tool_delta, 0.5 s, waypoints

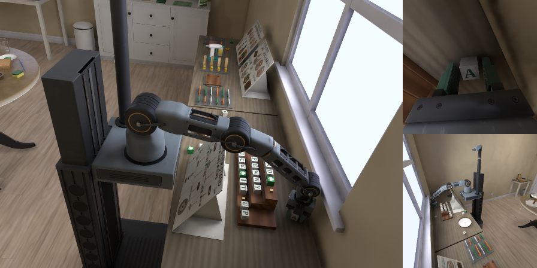R 472 935 759, 3 100 8, 90 1 -44, 44. Base. Camera 959, 6 60 80, 100 -10 0

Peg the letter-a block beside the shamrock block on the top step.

R500500500500500500475 B500500500
